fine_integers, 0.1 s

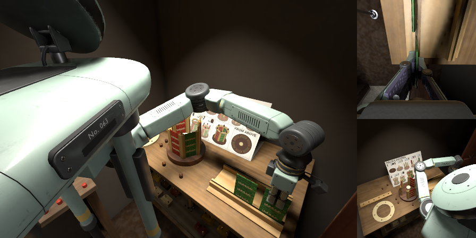R 203 -535 130, 0 -1 -100, 86 -51 0, 3. Base. Camera -148 -327 631, 83 21 -52, 20 -98 -7
20270,-53476,12991,27244,15492,-105,287,0,0,0

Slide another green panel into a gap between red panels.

20535,-53292,16945,27235,15486,-116,1,-1,2,-1
